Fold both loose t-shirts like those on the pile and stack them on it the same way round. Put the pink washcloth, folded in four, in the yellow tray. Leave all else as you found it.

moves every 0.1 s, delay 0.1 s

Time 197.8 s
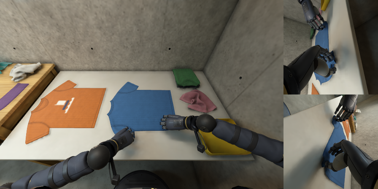C548 R538647323500589546400500501033t515523624i521570625m504571625r488571622l473573609e625589257 L476648304478589540413500451033t515477624i521429625m504429625r487430622l472427609e391616247 E500549

Re493519487
Re490522484
Re488523483
Re486524483
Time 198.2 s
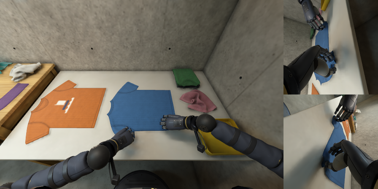C548 R538647323500589546400499501033t515523624i521570625m504571625r488571622l473573609e621598251 L476648304478589540413500451033t515477624i521429625m504429625r487430622l472427609e391616247 E500549

Re483526483
Re481527483
Re478527483
Re477524484
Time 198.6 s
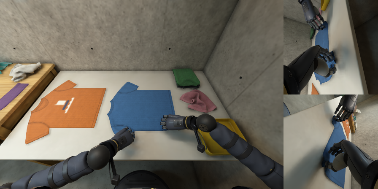C548 R538647323500589546400499501033t515523624i521570625m504571625r488571622l473573609e612609243 L476648304478589540413500451033t515477624i521429625m504429625r487430622l472427609e391616247 E500549

hold
hold
R500500500
hold
hold
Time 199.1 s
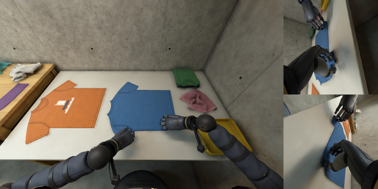C548 R538647323500589546400500501033t515523624i521570625m504571625r488571622l473573609e609613241 L476648304478589540413500451033t515477624i521429625m504429625r487430622l472427609e391616247 E500549

R501500496504501501500 L500500498504504501500
R503501494507502502500 L500501497508508502500
R503501493508502502500 L500501497509509502500
R503501493508502502500e501499478 L500501497508508501500
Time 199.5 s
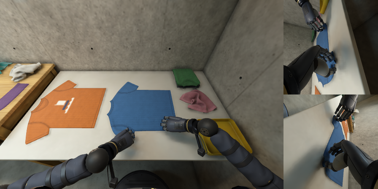C548 R539647321500585553400497503033t515523624i521570625m504571625r488571622l473573609e610611235 L476648303480584550409502459033t515477624i521429625m504429625r487430622l472427609e388613245 E500549

R503502495507501502500 L500501499507507500500
R502503496506501502500 L500502499506505500500
R502504497506501502500 L501504499505504500500
R502505496505500502500 L501505499505503499500
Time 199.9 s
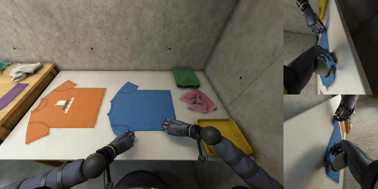C548 R540648319498579561400494505033t515523624i521570625m504571625r488571622l473573609e611610227 L476648303484579559406505467033t515477624i521429625m504429625r487430622l472427609e385611243 E500549

R502507497504500502500 L500506499504502499500
R502508498503500502500 L500507499503502499500
R501505499 L500505500502501499500
hold
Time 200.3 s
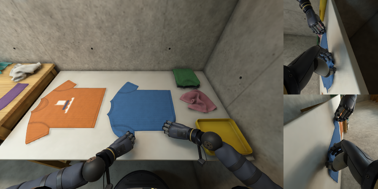C548 R540650319496576565400491504032t514524624i521570625m504571625r488571622l473573609e612609225 L476650303487576563405509470032t514477624i521430625m504429625r487430622l472427609e384610241 E500549

hold
Rt501504500i500497500m500497500r500496500l500496500 Lt501497500i500504500m500504500r500505500l500504500
Rt501505500i500496500m500496500r500495500l500495500 Lt501496500m500505500r500506500l500505500
Rm500496500r500495500l500495500 Li500505500m500505500r500506500l500505500
Rt501505500i500495500m500496500r500495500l500495500 Lt501496500i500505500m500505500r500506500l500505500
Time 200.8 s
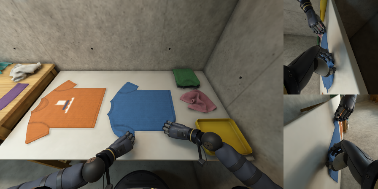C548 R540650319496576565401491504027t514527624i521569625m504568625r488567622l472569609e612609225 L476650303487576564405509470027t514475624i521431626m504433625r487434622l472431609e384610240 E500549

Rt501504500i500495500m500496500r500495500l500495500 Lt501496500i500506500m500505500r500506500l500505500
Rt501504500i500495500m500496500r500495500l500495500 Li501506500m500505500r500506500l500505500
Rt500504500i501494500m500496500r500495500l500495500 Lt500496500i501507499m500505500r500506500l500505500
Rt500504500i501493499m500496500r500495500l500495500 Li501508499m500505500r500506500l500505500
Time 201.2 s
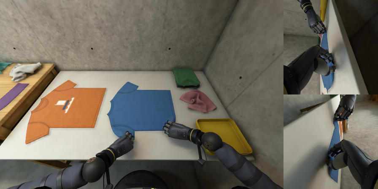C548 R540650319496576565401491504018t515531624i520567626m504563625r488561622l472563609e612609225 L477650303488576564405509470019t515471624i521434626m504439625r487442622l472437609e384610240 E500549

Rt500504500i501492499m500496500r500495500l500495500 Lt500496500i500509499m500505500r500506499l500505500
Rt500504500i500492499m500496500r500494500l500495500 Lt500496500m500505499r500506499l500505500
Rt500504500m500496500r500494500l500495500 Lt500496500i500508499m500506500r500506500l500505500
Rt500504500i500492499m500496500r500494500l500495500 Lt500496500i500508499m500505500r500505500l500505500
